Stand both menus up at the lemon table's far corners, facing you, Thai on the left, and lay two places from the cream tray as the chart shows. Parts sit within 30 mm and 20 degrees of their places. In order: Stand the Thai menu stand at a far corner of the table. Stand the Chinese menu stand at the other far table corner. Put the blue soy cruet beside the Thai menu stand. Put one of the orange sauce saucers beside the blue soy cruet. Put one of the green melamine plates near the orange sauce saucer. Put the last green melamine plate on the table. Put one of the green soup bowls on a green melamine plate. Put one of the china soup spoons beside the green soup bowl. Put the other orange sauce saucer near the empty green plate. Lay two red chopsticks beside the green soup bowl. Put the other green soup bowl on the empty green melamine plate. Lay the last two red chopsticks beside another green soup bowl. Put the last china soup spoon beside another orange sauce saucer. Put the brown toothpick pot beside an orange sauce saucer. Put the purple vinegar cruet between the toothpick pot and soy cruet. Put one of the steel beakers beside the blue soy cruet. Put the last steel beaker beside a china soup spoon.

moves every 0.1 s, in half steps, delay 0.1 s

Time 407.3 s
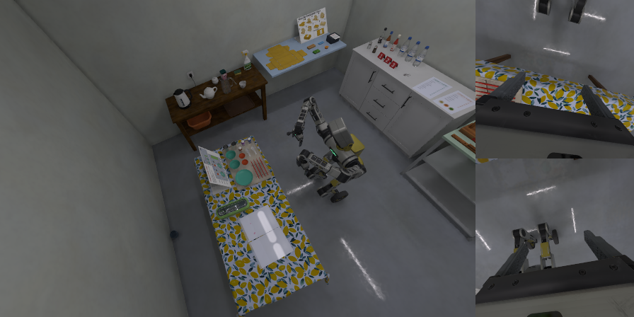C558 R577892520500600500462500593110e609838585 L575880443500600500538500407110e633837402

hold
R500496500 L500496500
R500484500e500484500 L500484500e500484500
R500468500e500466500 L500468500e500466500
R500456500e500458500 L500456500e500458500
R500448500e502456498 L500448500e500456504
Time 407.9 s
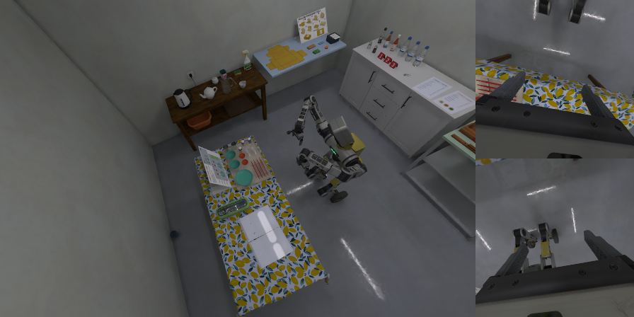C558 R577887520500600500462500593110e609834585 L575874443500600500538500408110e633834402

R500454500e502458500 L500454500e500458502
R500458500e500460500 L500458500e500460500
R500462500e500460500 L500462500e500460500
R500460500e500460500 L500460500e500460500
R500460500e500460500 L500460500e500460500
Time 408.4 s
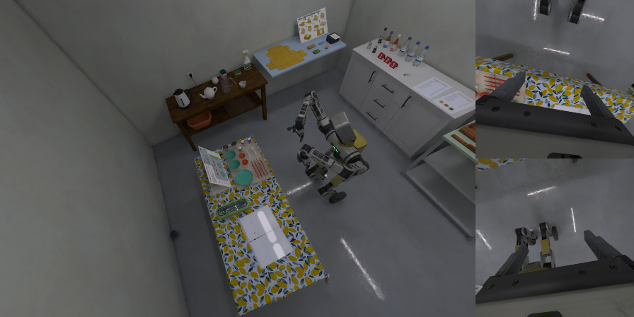C558 R577873520500600500462500593110e610820584 L574861443500600500538500407110e633820403

R500462500e500460500 L500462500e500460500
R500470500e498462502 L500470500e500462498
R500482500e496472502 L500482500e498472496
R500494500 L500494500
hold
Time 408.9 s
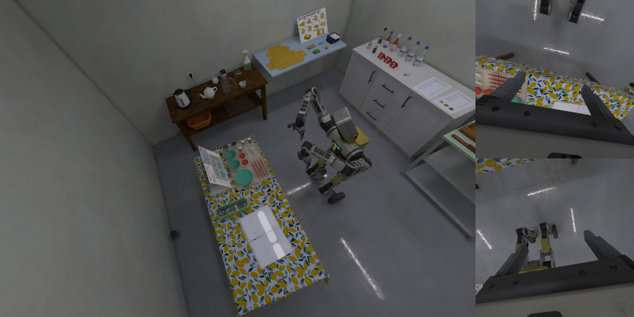C558 R577867520500600500462500592110e609812585 L575854443500600500538500407110e633812402

hold
hold
hold
B500500502
B500500509
B500500520
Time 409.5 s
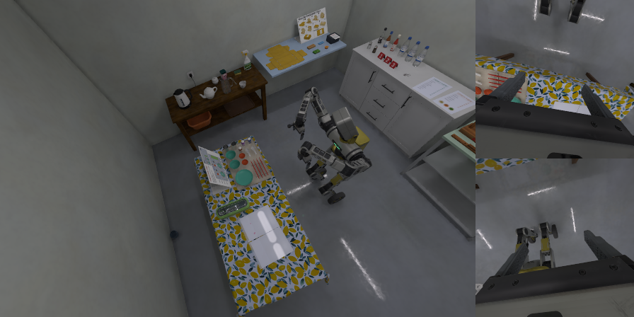C558 R577867520500600500462500592110e609812585 L575854443500600500538500408110e633812402

L500500498 B500500532
R500500498 B500500542
B500500550
L500500498 B499500558
B499500565
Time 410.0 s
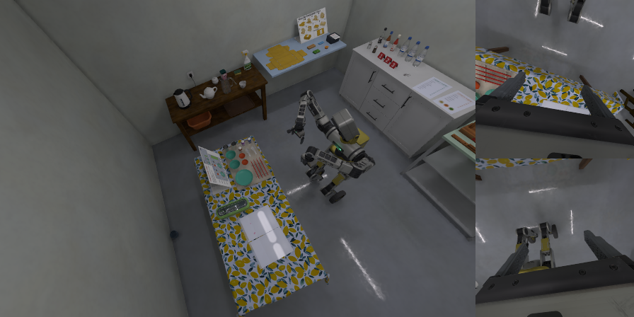C558 R573867507500600500450500587110e597812575 L582854430500600500550500413110e645812398

R500500498 B500500571
B500500574
B500500576
L502498500 B499500576
B499500575
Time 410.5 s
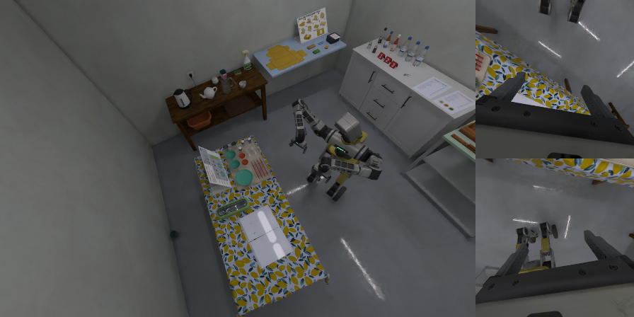C558 R572867479500600500428500570110e576812551 L601854407500600500572500430110e671812393

B500500572
B500500567
B500500561
L500500502 B500500553
B500500544
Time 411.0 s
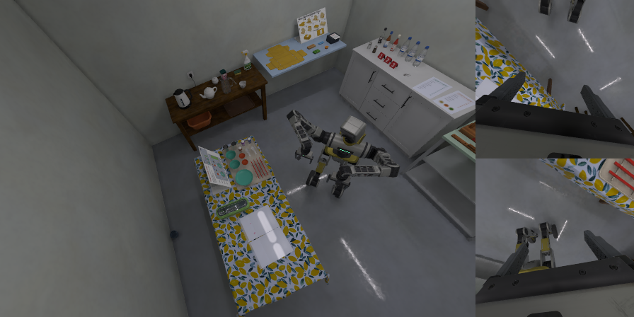C558 R580867451500600500411500546110e562812519 L628854390500600500589500454110e701812398

B499500535
R500498502 B499500525
L498500502 B500500513
R498500502 B503500504
B510500504
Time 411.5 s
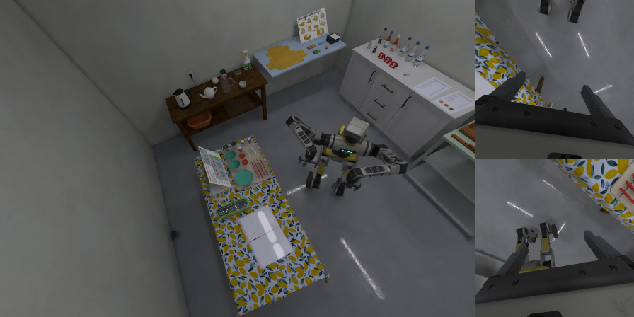C558 R584867442500600500407500537110e560812510 L638854387500600500593500463110e708812400

B520500509
B531500514
B542501518
B550501521
B557501524
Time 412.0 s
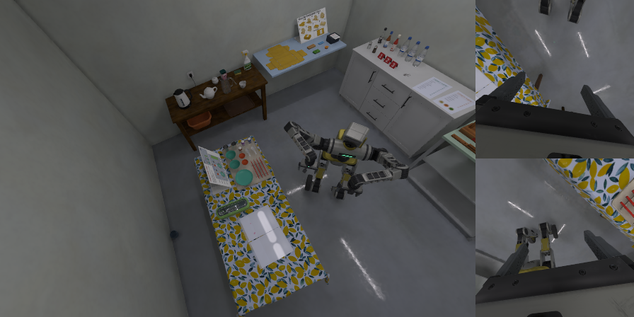C558 R581867423500600500405500533110e552812486 L637854370500600500595500467110e706812385

B561501526
L500500498 B563502527
B564502528
B563502527
B559501526
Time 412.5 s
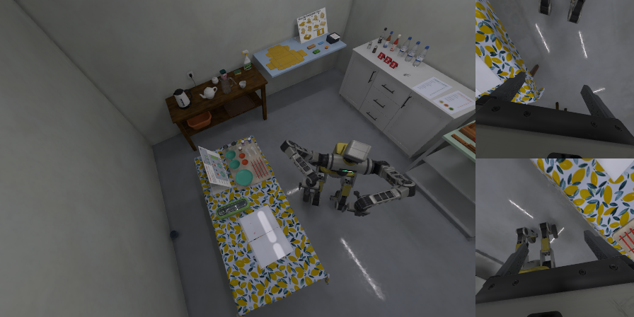C558 R577867385500600500403500524110e544812449 L638854338500600500597500476110e705812361

B553501523
B546501520
B537501516
B527500512
B517500507
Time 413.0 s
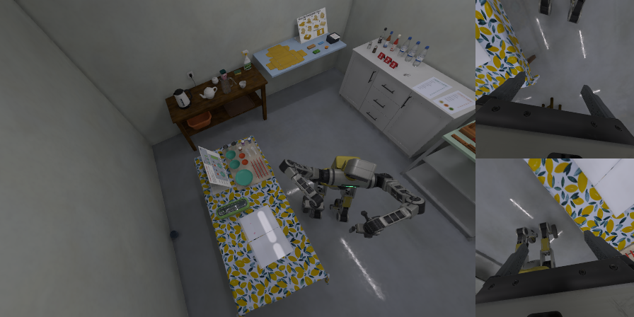C558 R577867349500600500401500515110e538812408 L642854307500600500599500485110e707812336

B508500502
B508500491
B518500477
L496502498 B532499462
B543498450
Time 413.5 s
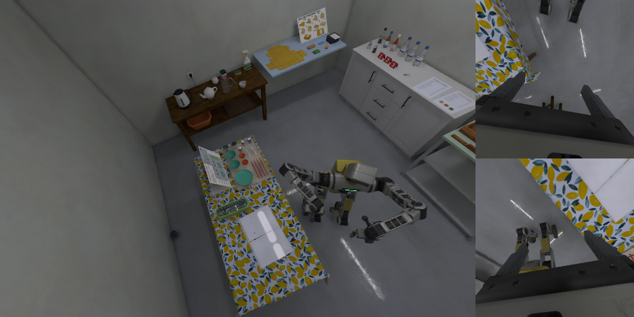C558 R573866344500600500402500519110e536812406 L637853300500600500598500481110e700812323

R498502500 B552497440
L498500500 B557497433
B559496431
R498500500 B557496432
L498500502 B553497436
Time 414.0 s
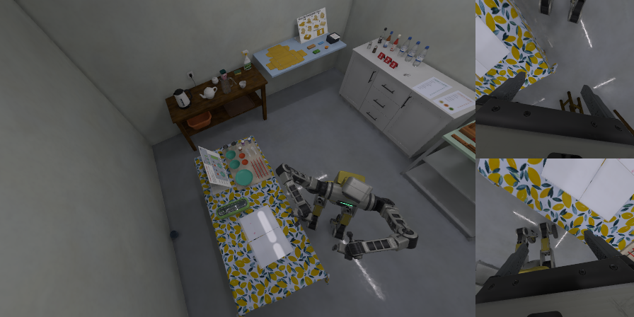C558 R553867337500600500408500540110e531812406 L606854280500600500592500460110e676812292

B546498444
B537498455
R502500500 B527499469
L504498502 B514499483
R502498498 L506498500
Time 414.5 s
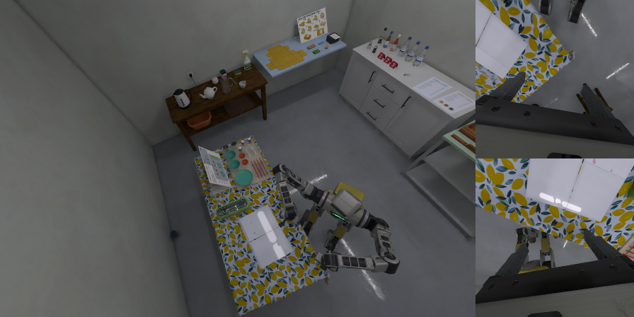C558 R535867335500600500418500557110e527812407 L574854269500600500582500443110e646812267

hold
hold
hold
hold
L500500500
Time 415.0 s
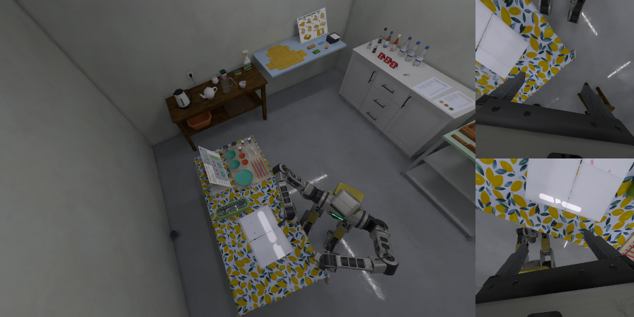C558 R534867335500600500418500558110e527812407 L574854269500600500582500442110e645812266

hold
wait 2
R494498502498504500500
R486496503496510500500
R478494505494516500500
R470492506492520500500
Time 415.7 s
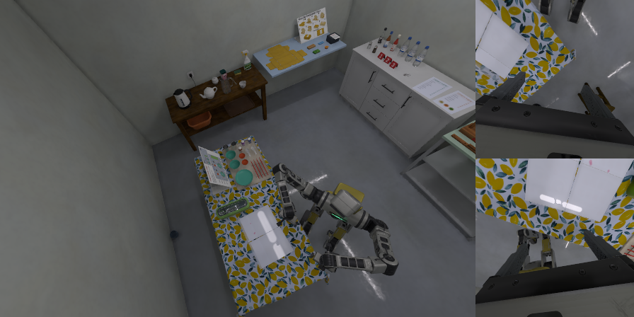C558 R532866335500600498420501560110e526813408 L574854269500600500582500442110e645812266

R461492510490526497500e500520530
R453494513486532497500e502524534
R447494515484538497500e498532538
R441496518484542493500e494542538
R437502520485544491500e492548536
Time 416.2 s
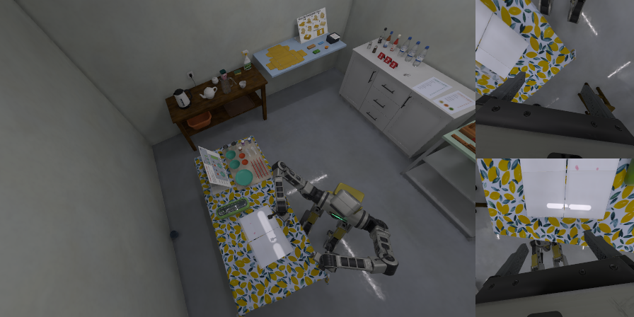C558 R519864339501599485444513582110e525822419 L574854269500600500582500442110e645812266

R437510520485546489500e492554534
R439518520485548485500
R439526518485548481500
R441534510487548479500e483570515
R446542503489546479500e480572503
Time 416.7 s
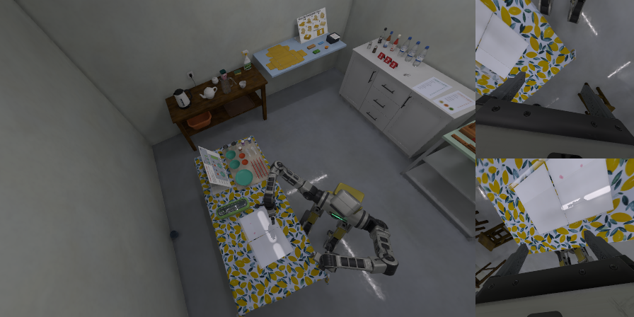C558 R502869344505595469488531594110e522841426 L574854269500600500582500442110e645812266

R452550491491542477500e477572491
R461554480495538476500e473570480
R468556468499536476500
R475556454501532478500e471560456 Le500500500
R483554445505528480500e471548450
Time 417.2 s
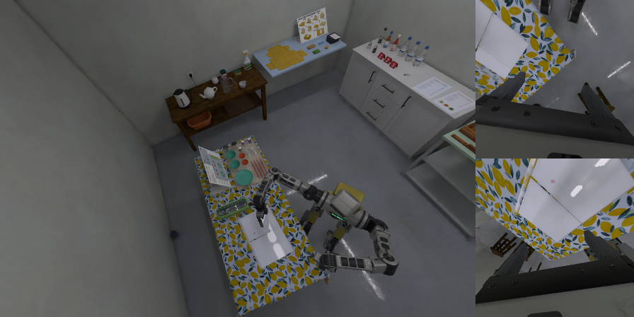C558 R491882340512591461528535590110e516857421 L574854269500600500582500442110e645812266

R490546431507526484500e470538436
R494542428511522489500e472530430
R498532428512520493500e474514426
R502522426514518499500e478506425
R502514428514516503500e482492427
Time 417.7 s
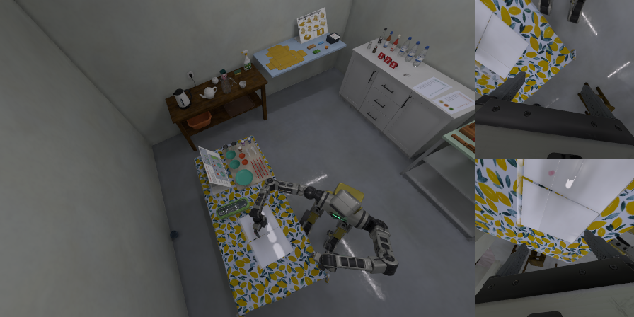C558 R489894322517592465552522582110e508866403 L574854269500600500582500442110e645812266

R502506434514516507500e486484429
R500498440513516511500e490478431
R499492446513516515500e494472438
R497486452513514517500e497468444
R495482458511514517500e501468448 Le502500500
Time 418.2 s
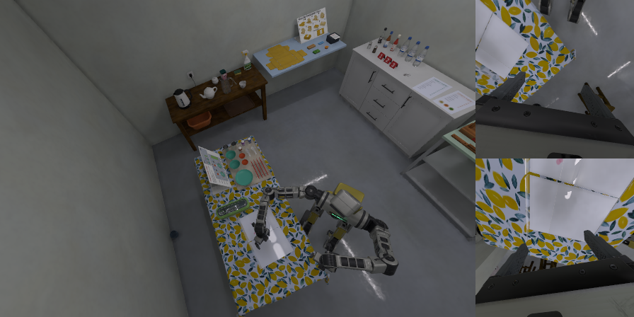C558 R489895304505597477564515576110e504861384 L574854269500600500582500442110e645812266

R492480463509514517500e505468458
R492480471507512516500e504470462
R493478478505510516500e506472474
R495482482503508514500e505476480
R495486488501506510500e503488482
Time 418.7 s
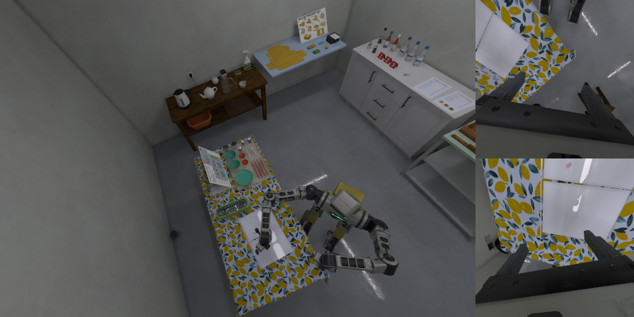C558 R487889295487598485570519569110e505853372 L574854269500600500582500442110e645812266

R496492492e502488492
R498498498500502502500e500494494
R500498498500500502500
R500500500
hold
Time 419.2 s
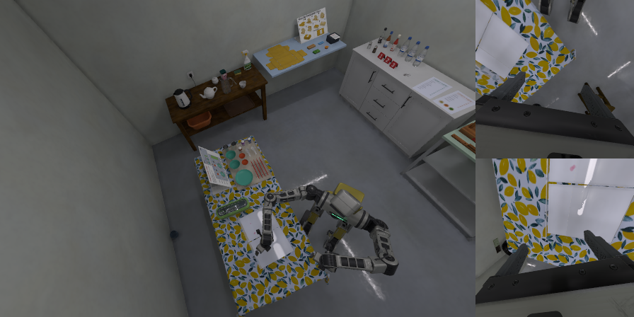C558 R486887293482597487571522567110e506850369 L574854269500600500582500442110e645812266

hold
R492524498498506500460 L527504484502494502460
R482550497496512500460 L558508465504488504500
R474566496496516500460 L581510451508482504500
R468570496496522502479 L594510444508480504500
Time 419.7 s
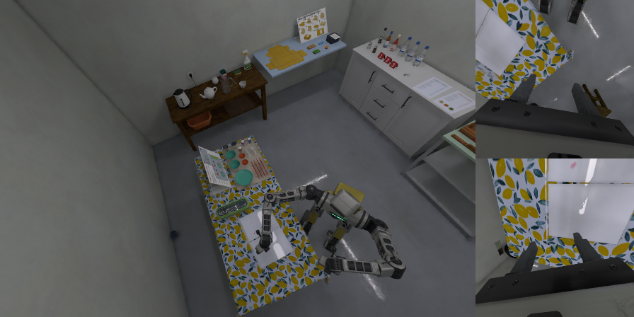C558 R484895292481597486575523562061e506853370 L582855263498600502585503448070e652812262

R470568496498526502500 L598514440506478504500e606520476
R474558496498524502500 L600514440504476502500e601520488
R478548497498522502500 L598514440502474500500e591524491
R482538497498518500500 L594516440498474498500e580524497
R490520499 L583516445496474494500
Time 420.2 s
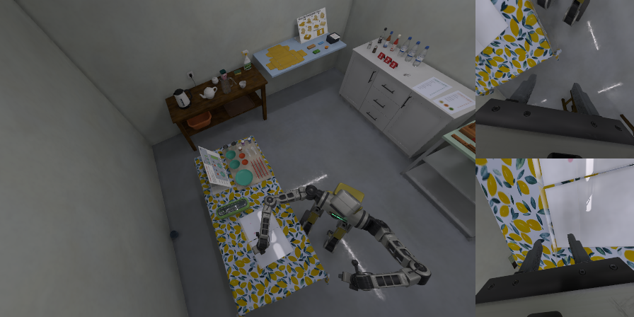C558 R476911291477597489586525544050e506859368 L609859247494600505595507469070e680819256

R496506502500502502500 L573514452494476492500
L558512461494480492500
R500500500500500500500 L546510471496484492500
L525504483
L506500494498498498500
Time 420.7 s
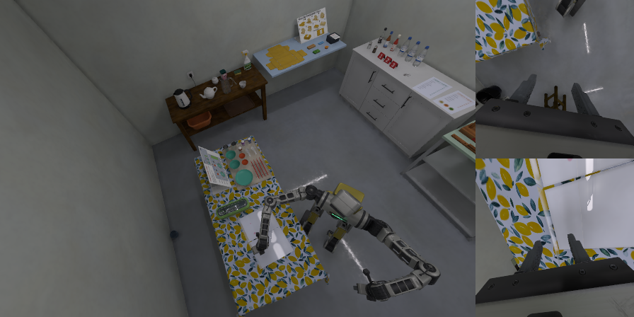C558 R475913291477597489587526542050e506860367 L626863236499600501599501487070e693824256

L500500500
hold
R500504498
R491528485
R481556475500498500500
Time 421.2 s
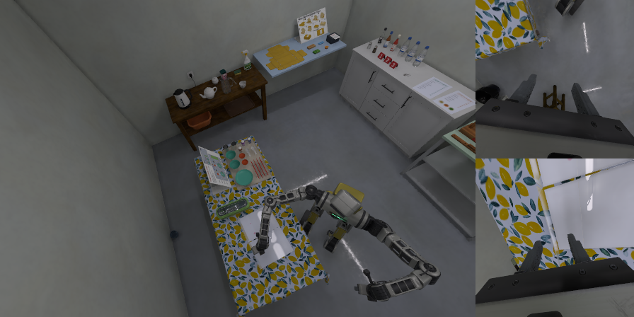C558 R475914291477597489587526542050e506861367 L626863236500600500599500488070e694824256

R477568475
R479566481
R485556487
R490542493
R494522498
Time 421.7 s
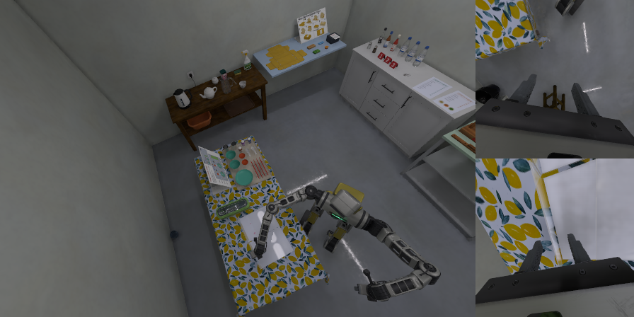C558 R470930285477597489587525542050e509868358 L626863236500600500599500487070e694824256

hold
R500500500
hold
R500500500500500500460
R500500500500500500460
R500500500500500500460
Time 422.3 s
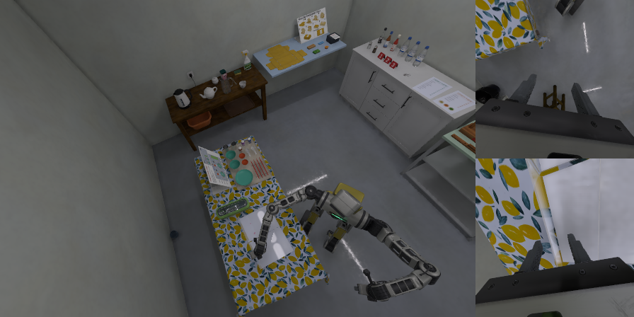C558 R469932285477597489587526543048e509869357 L626863236500600500599500487070e694824256

R500500500500500500483
hold
hold
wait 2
R500496500
R498480500502498496500
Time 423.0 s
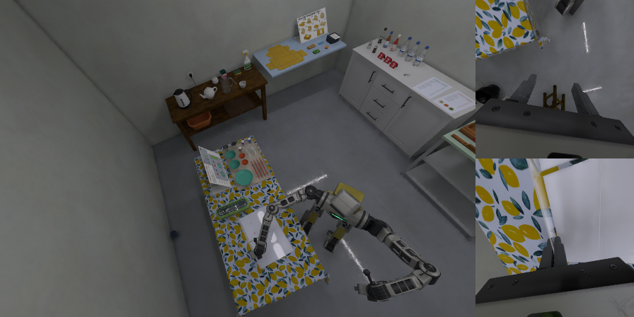C558 R469932285477597489587526542002e509869357 L626863236500600500599500487070e694824256

R502462496502498492500
R523452481505502490500
R546450465505506490500
R565458452504508492500
R575472446502508496500
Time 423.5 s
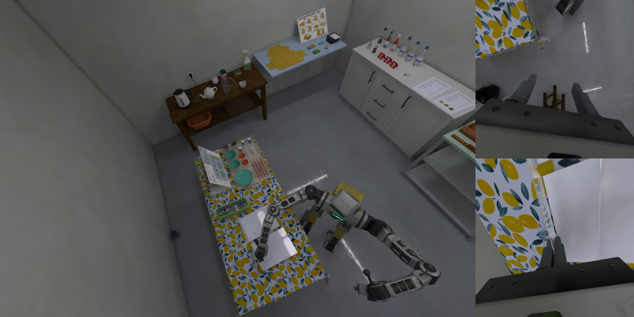C558 R476922280482598491589520541002e511865353 L626863236500600500599500487070e694824256

R579480445502508496500
R579480445502508496500
R579478447502508496500
R579480447502508496500
R577480447500508496500
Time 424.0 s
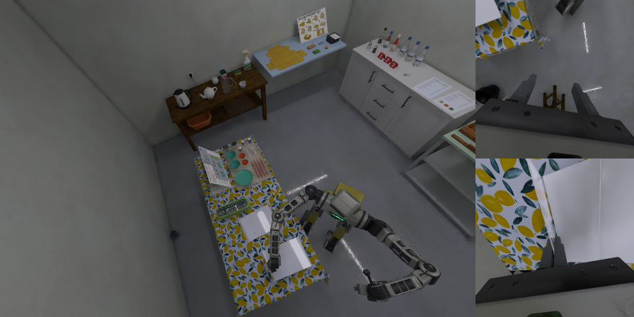C558 R497916264483598494593518533002e517862340 L626863236500600500599500487070e693824256

R577480445500508496500
R577480447502508496500
R581478451502510496500
R582472469500516498500
R580466495500524498500
